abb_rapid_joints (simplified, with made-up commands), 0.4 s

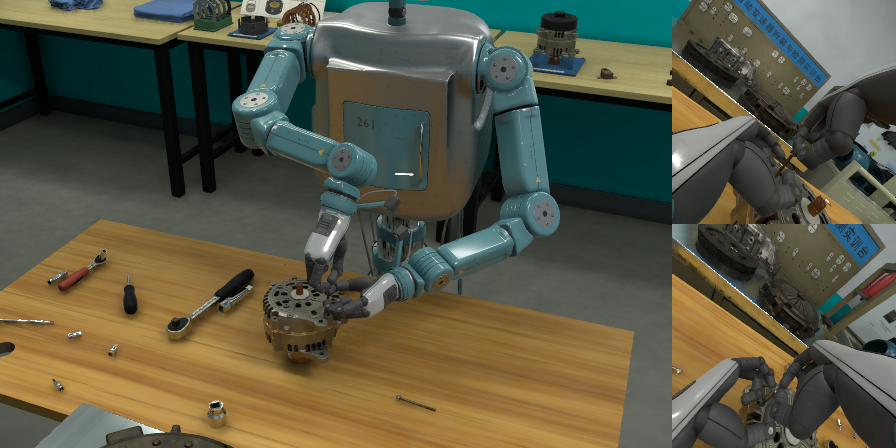R joints 87 -4 -85 64 41 -85 83, 598 50 182, 0 0 -100, 97 -22 0, 0, tips 17 36 107, 19 54 108, 6 46 62. L joints 30 22 -39 86 47 -4 72, 600 42 159, 31 -95 -7, -95 -31 0, 9, tips 17 -29 107, 17 -64 108, 6 -43 74. Torso joints 289. Base. Camera 1671 512 958, -81 -33 -48, -38 93 -1
T_ROB_R: MoveAbsJ [87.0,-4.3,-85.3,64.4,41.0,-84.9,82.9], v10, fine, tool0;
T_ROB_R: g_MoveTo 0.0;
T_ROB_R: Set_thumb [17.5,35.7,106.6];
T_ROB_R: Set_index [19.4,53.6,108.1];
T_ROB_R: Set_middle [6.2,45.5,62.3];
T_ROB_L: MoveAbsJ [30.3,21.9,-38.9,85.6,46.6,-4.2,71.5], v10, fine, tool0;
T_ROB_L: g_MoveTo 9.3;
T_ROB_L: Set_thumb [17.2,-29.4,106.8];
T_ROB_L: Set_index [17.5,-64.3,108.2];
T_ROB_L: Set_middle [6.3,-43.2,73.6];
Set_torso [288.9];
Set_base [0.0,0.0,0.0];

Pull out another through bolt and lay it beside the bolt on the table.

T_ROB_R: Set_thumb [19.5,45.5,101.5];
T_ROB_R: Set_index [21.0,45.4,102.8];
T_ROB_R: Set_middle [6.2,45.5,62.6];
T_ROB_L: g_MoveTo 0.0;
T_ROB_L: Set_thumb [18.2,-34.4,106.8];
T_ROB_L: Set_index [19.0,-55.1,108.3];
T_ROB_L: Set_middle [6.3,-43.3,73.9];
Set_base [-0.1,-0.1,0.0];
